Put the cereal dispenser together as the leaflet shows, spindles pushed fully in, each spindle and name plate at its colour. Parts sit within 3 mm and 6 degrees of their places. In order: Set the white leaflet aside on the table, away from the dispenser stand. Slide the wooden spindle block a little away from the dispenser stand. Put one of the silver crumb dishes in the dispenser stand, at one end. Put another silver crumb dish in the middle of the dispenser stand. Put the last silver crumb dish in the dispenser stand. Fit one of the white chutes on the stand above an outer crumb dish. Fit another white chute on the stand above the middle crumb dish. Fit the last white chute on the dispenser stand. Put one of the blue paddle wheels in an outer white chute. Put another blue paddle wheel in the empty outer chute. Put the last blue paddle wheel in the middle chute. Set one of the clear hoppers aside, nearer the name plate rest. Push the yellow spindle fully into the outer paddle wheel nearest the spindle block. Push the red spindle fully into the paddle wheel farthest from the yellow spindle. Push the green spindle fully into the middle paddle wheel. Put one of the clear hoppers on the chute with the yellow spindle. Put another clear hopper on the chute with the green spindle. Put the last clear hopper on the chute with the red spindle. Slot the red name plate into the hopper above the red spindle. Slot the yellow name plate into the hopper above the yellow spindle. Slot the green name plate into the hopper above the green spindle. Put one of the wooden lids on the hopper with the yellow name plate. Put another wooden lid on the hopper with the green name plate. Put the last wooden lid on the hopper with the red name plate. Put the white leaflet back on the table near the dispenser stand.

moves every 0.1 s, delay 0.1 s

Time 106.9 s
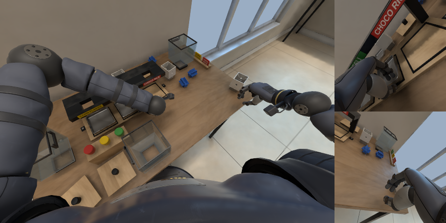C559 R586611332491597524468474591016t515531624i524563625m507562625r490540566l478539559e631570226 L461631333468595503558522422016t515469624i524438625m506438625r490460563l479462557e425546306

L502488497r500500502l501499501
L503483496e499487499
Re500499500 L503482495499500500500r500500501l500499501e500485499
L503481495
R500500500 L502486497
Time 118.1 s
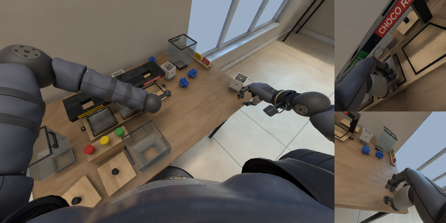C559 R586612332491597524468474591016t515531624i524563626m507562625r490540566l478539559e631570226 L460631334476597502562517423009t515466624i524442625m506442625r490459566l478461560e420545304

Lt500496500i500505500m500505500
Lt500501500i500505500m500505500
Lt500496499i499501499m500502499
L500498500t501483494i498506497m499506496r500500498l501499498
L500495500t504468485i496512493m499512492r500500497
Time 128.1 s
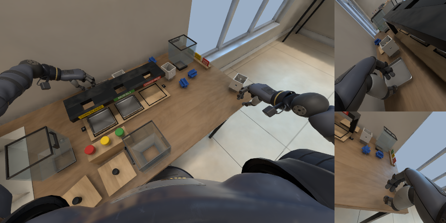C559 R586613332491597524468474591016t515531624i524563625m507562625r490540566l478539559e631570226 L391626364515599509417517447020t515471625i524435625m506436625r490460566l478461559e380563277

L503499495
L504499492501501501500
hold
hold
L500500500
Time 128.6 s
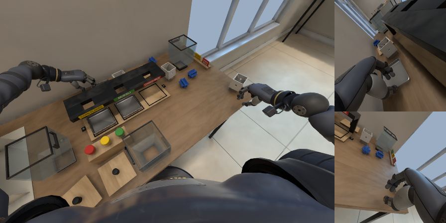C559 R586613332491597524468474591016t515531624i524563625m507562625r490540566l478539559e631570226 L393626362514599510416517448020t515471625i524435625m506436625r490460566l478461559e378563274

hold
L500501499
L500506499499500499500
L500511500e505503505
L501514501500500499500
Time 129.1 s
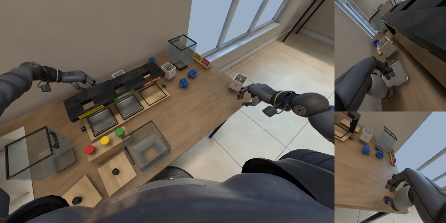C559 R586613332491597524468474591016t515531624i524563626m507562625r490540566l478539559e631570226 L393628362515599509417517448020t515471625i524435625m506436625r490460566l478461559e378563274

L501514500
L500514499
L500512500
L500509500
L500505500
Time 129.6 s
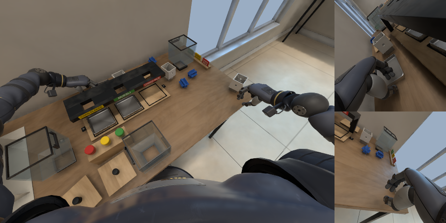C559 R586613332492597524468474591016t515531624i524563626m507562625r490540566l478539559e631570226 L393635362515598509417518448020t515471625i524435625m506436625r490460566l478461559e381567276

L500502500
hold
hold
Lt500494499i500504500m500505500
Lt500494500
Lm500505500
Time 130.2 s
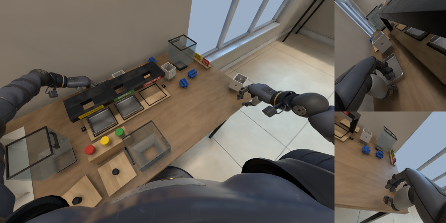C559 R586613332491597524468474591016t515531624i524563625m507562625r490540566l478539559e631570226 L393636362515598509417518448016t515469624i524437625m506438625r490460566l478461559e381568276

Lt500496500i500504500m500505500
Lt500495500i500504500m500505500
Lt500495500i500504500m500505500
Lt500495500i500504500m500505500
Lt500498500i500504500m500505500
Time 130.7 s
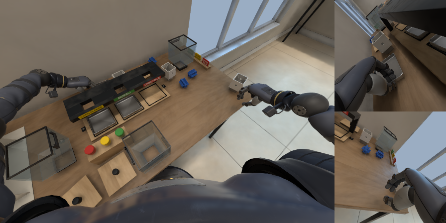C559 R586613332491597524468474591016t515531624i524563625m507562625r490540566l478539559e631570226 L393636362515598509417518448003t515462625i524443625m506445626r490460566l478461559e381568276

Lt500500499i500504500m500501499
Lt500500499i500505500m500500499
Lt501485495i499504498m499507497r500500499
Lt503470488i497510495m499514494r500500497l501499498
Lt506459478i495516491m498519489
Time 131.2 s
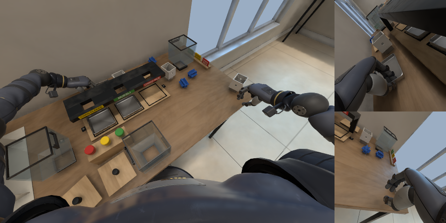C559 R586613332491597524468474591016t515531624i524563625m507562625r490540566l478539559e631570226 L393636362515598509417518448000t515461624i524447625m506447625r490460566l478461559e381568276

Li496517491m497519488r500500497l501499497
L500499500t505461477m495520488r500500497
L500495500l500500498
L500488500t506462478i500519491r500500497l500500498
L501479500
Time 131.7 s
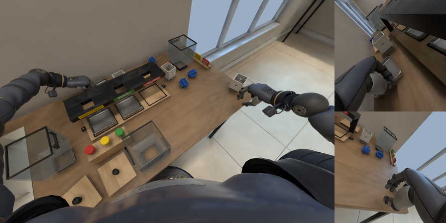C559 R586613332491597524468474591016t515531624i524563626m507562625r490540566l478539559e631570226 L393635362515598509417517448000t515458624i517446625m506448625r491460561l479460556e381568276

L502470500500499500500t505462478i501520490m498518489r500500497l500499498
L503461499500498500500
L505455498500498499500t503463479r499499498l500499498
L506452498500498499500
L511453497500495500500i496519491m497519488l500499498
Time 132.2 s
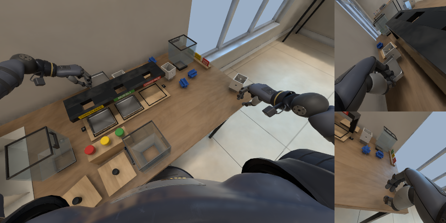C559 R586613332491597524468474591016t515531624i524563625m507562625r490540566l478539559e631570226 L395613361515598509418518445000t516458624i523446625m507448626r490460558l478459553e374557270

L523457494500490500500r500499499
L532464491501486499500
L538471490501484499500e488479480
L540478490500483499500t502462479r500499499e493477484
L542484490500483499500
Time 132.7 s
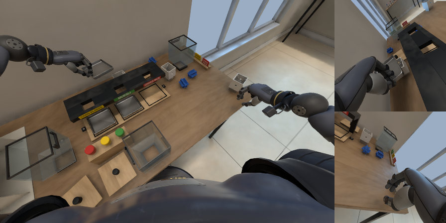C559 R586613332492597524468474591016t515531624i524563626m507562625r490540566l478539559e631570226 L412594357512598514435518426000t516458624i524446625m507448626r490459557l478458551e368545259

L541490489500483499500
L540494489500483499500
L540497489500483499500
L540499490501482499500e507494513
L540500491501482499500e510501520
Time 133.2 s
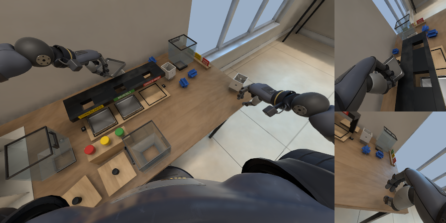C559 R586612332492597524468474591016t515531624i524563626m507562625r490540566l478539559e631570226 L434591351508598517462519409000t516458624i524446625m507448626r490458556l478458551e369537261

L541499491501482500500e515501527
L541499491501482500500
L541500491501482499500
L541499491501482499500
L540500490501482500500t501463478i495518491m497520487r500499500
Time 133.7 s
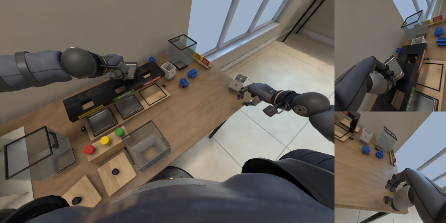C559 R586612332491597524468474591016t515531624i524563625m507562625r490540566l478539559e631570226 L454591347503598520491520403000t516458624i524446625m507448626r490458556l478458551e377537274

L540500490501482500500e546494542
L541500490500482500500
L541500490500482500500i492512494m497522486
L540501490500482500500
L540500491501482501500t506463479m497524485
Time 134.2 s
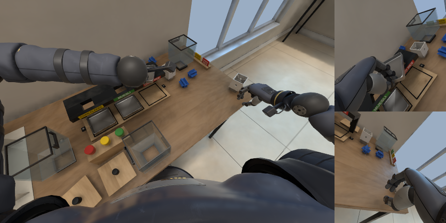C559 R586613332492597524468474591016t515531624i524563626m507562625r490540566l478539559e631570226 L477591341496598521524521405000t512458624i525448624m507445627r490457556l478458551e402537296

L541502490500483501500t507464480i496517492e564496521
L540505490500483500500e562493515
L536515491501485501500
L529528492501488501500t508464480i494514493m497525484e545530507
Re500502499 L517540496500492500500e525549503
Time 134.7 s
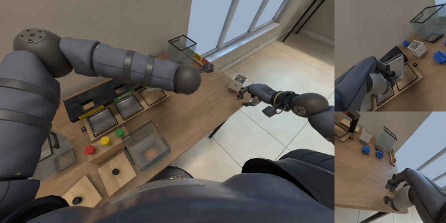C559 R586613332491597524468474591016t515531624i524563626m507562625r490540566l478539559e631570226 L497597336488597520552523418000t512458624i527449624m507445627r490457556l478458551e434539307

L506547500500496500500e509559498
L500549503t509463479i497515492m497524485e501560493
L495544509500499499500t509461478m497521487e496545492
L485531522t508463479i498518491m497522486e488519496
L478519530i501520490e483503499
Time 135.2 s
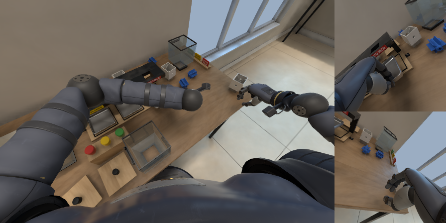C559 R586613332491597524469474591016t515531624i524563626m507562625r490540566l478539559e631570226 L498622341487597518557522421000t514458624i519446625m506447626r490457556l478458551e439567305

L478511528e484500499
L483508522501500500500i495516492e489499499
L488506516
L493503510
L497501504i493513493m497523484
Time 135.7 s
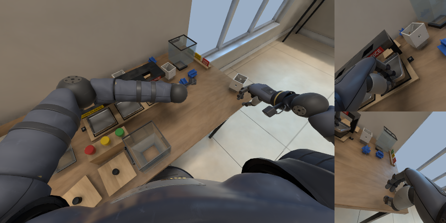C559 R586613332491597524468474591016t515531624i524563625m507562625r490540566l478539559e631570226 L490627352487597519558523421000t514459624i528449624m507446627r490457556l478458551e434567305

hold
hold
Lt508462479l501503502
hold
Ll502503502
Ll502501502
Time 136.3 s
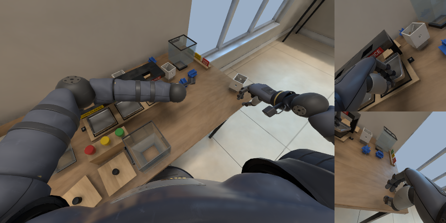C559 R586613332491597524468474591016t515531624i524563625m507562625r490540566l478539559e631570226 L489627352487597519557523421000t513459624i528449624m506446626r490457556l479461553e434567304

hold
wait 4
L500505501496495500500
L499510502492491500500
L500509502494494500500
L499506501
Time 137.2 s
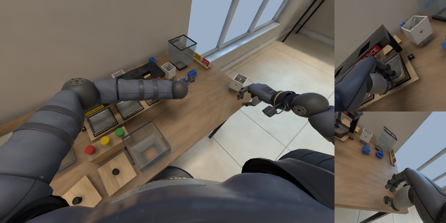C559 R586613332491597524468474591016t515531624i524563626m507562625r490540566l478539559e631570226 L489630352486599510564517425000t513459624i528449624m506446626r490457557l480462554e437569304

L498503502
L497502503
L498501503
L498501502
L499502501
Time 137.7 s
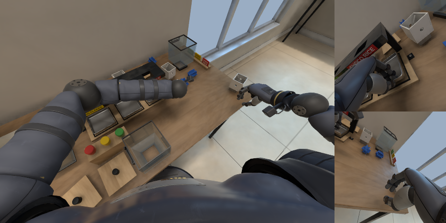C559 R586613332491597524468474591016t515531624i524563626m507562625r490540566l478539559e631570226 L488631354486599510564517425000t514459624i528448624m506447626r490457557l480462554e437570304

L499503500
L500502499
L501502499
hold
hold
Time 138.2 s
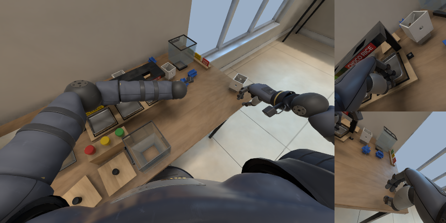C559 R586613332491597524468474591016t515531624i524563626m507562625r490540566l478539559e631570226 L488633353486598510564517425000t514459624i528448624m506447626r490457557l480462554e437571304

hold
Lt504479492i496507497m499512493l499500500
Lt500501500i500501500m500501500l500500501
Lt500501500i500498500m500499500l501500500
Lt500502500i501497500m500497500l501500500
Lt500502499i501496499m500496499
Lt501507499i500492500m500492499r500501502l500500501
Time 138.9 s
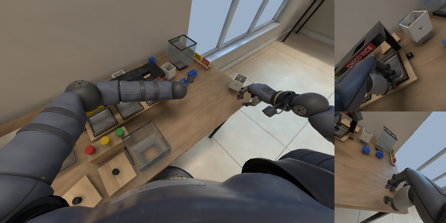C559 R586613332491597524468474591016t515531624i524563625m507562625r490540566l478539559e631570226 L489633353486598510564517425002t514462625i528446624m507444626r490457556l480462554e437571304

Lt501508499r500502504l500500502
Lt501506500i497495501r500501503l500499504
Lt501502500i496498501m500499500r500503504
Lr500501505l500499503
L500498499
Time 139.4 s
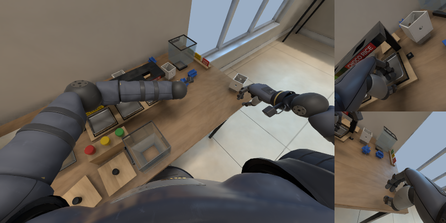C559 R586613332491597524468474591016t515531624i524563626m507562625r490540566l478539559e631570226 L489632353486598510564517425017t515469624i526438625m507437625r490459560l479461557e437571304

L501494498i499500500r500499503
L502488497r500500502l500500501
L503483496
L503481495e499489503
L503481495e500488503
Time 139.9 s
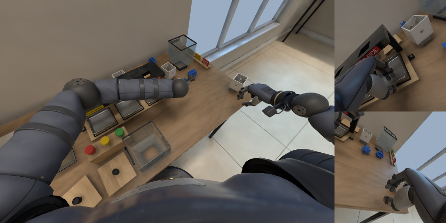C559 R586613332491597524468474591016t515531624i524563625m507562625r490540566l478539559e631570226 L489628352486598510564517425016t515469624i524438625m507438625r491460565l479461560e437569304

L502486497e500492502
hold
hold
L500500500
hold
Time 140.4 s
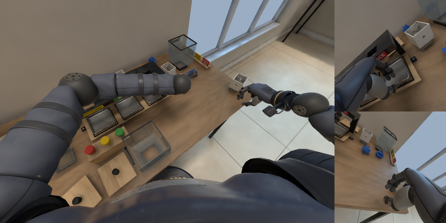C559 R586613332491597524468474591016t515531624i524563626m507562625r490540566l478539559e631570226 L490622351486598510564517425016t515469624i524438625m507438625r491460566l479461560e436565305

R497499501501500500500t500491500i500508500m500508500 L500496499
R493499505502499501500t500483500i500517500m500517500e497512503 L499490499
R487498510504498502500t500476500i500524500m500523500e494522507 L498482499
R480497515507497502500t500473500i500526500m500527500e493525512 L497473499
R473497519509496503500t500478500i500521500m500521500 L494464498500501500500e490474503
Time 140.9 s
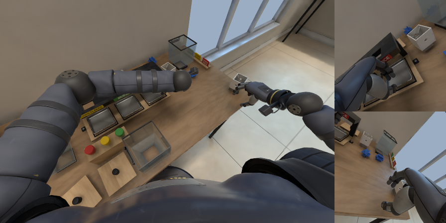C559 R582612335489595528467470589054t515513625i524582626m507581626r490540566l478539559e630575227 L490616350486598511564517425016t515469624i524438625m507438625r491460566l479461560e436563306

R467496524510495504500 L489457495500502500500e485456503
R464495527510495504500 L480459490500504500500e475446499
R463495527509495504500e493518533 L468469484501506500500e463454492
R463495528508494504500e489521534 L459477480501508500500e453467486
R462495528506494504500e486522537 L456481479500508500500e451468480
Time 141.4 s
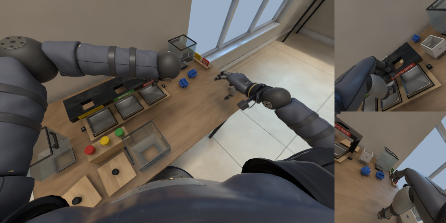C559 R562610350479588543462453579089t515495624i524599626m507598626r490540566l478539559e627584242 L478596345487598513558518420016t515469624i524438625m507438625r491460566l479461560e424541305

R462495529504495502500 L456481479500508500500e450471475
R463495529502495501500 L457481479500508501500e449481471
R463494530500494500500 L457482479501508501500e448487466
R462494530497494499500 L456482479501508500500
R461494530495495497500 L456481478501508500500
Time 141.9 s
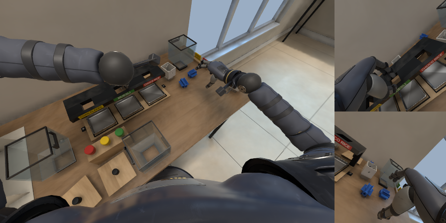C559 R542607366473586543454449573089t515495624i524599626m507598626r490540566l478539559e618594265 L455586333489598517544520413016t515469624i524438625m507438625r491460566l479461560e396529290

R461494530493495495500 L457481478501509500500
R461494530491494494500 L457481479500509500500
R461494530490494493500 L456482479500508500500
R462493530489495492500 L456482479501508500500
R463493529488495491500 L456481479501508500500
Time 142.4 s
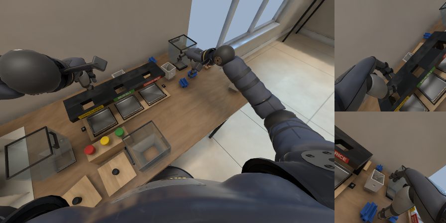C559 R519604384481595523441470575089t515495624i524599626m507598626r490540566l478539559e593593299 L429574320493598521528522406016t515469624i524438625m507438625r491460566l479461560e366532251

R465495527489495490500 L456481478501508500500
R468498525490496490500 L456481478501508500500
R473503521491497491500 L456481479501508500500
R479509517492497493500 L456481479501509500500
R486513512495498495500 L457482479501509500500
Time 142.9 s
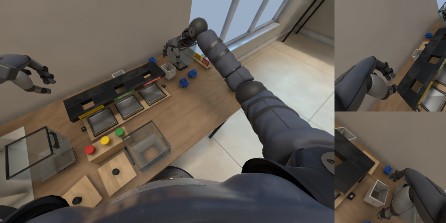C559 R503605396497600503431496573089t515495624i524599626m507598626r490540566l478539559e568580317 L405564309497597524513524404016t515469624i524438625m507438625r491460566l479461560e361547213

R492512507498499497500 L459483480501508500500
R497509503499500499500 L464484482501507500500e509519473
L470486485500506500500e506516483
R500501501 L477490489500505500500
L484494493
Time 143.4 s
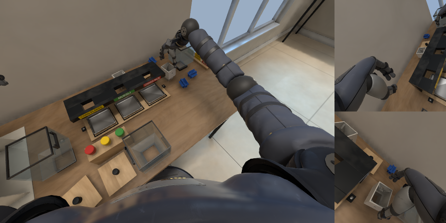C559 R500609397500600500431500572089t515495624i524599626m507598626r490540566l478539559e563579319 L386556300501597525501525403016t515469624i524438625m507438625r491460566l479461560e365556198

R500500500 L491496496500501501500
L497498498
hold
hold
R500505500
R500511500500500499500
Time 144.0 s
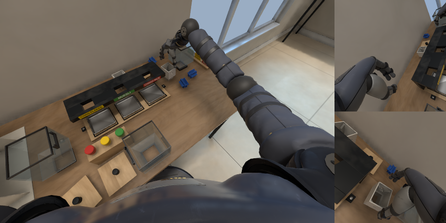C559 R500609397499600500431500572089t515495624i524599626m507598626r490540566l478539559e563580318 L384555298500597526500526403016t515469624i524438625m507438625r491460566l479461560e366557197

R500516500
R500518500
R500517500 L500500500
R500515500
R500512500
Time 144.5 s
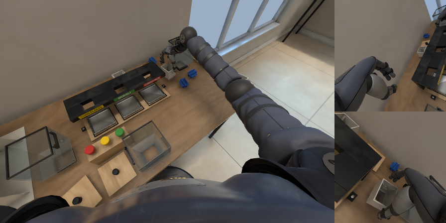C559 R500617397500600500431500572089t515495624i524599626m507598626r490540566l478539559e563582317 L384555298500597525500525403016t515469624i524438625m507438625r491460566l479461560e366557197

R500508500
hold
R500501500
hold
hold
Rt500504500i500497500m500497500
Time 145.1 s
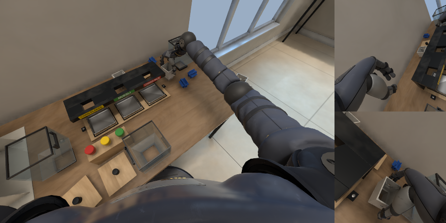C559 R500621398500600500431500572089t515495624i524599626m507598626r490540566l478539559e562584317 L384555299500597525500525403016t515469624i524438625m507438625r491460566l479461560e366557197

Rt500505500m500496500
Ri500497500m500496500
Rt500504500i500497500m500496500
Rt500504500i500497500m500496500
Rt500504500i500497500m500496500
Rt500504500i500497500m500495500
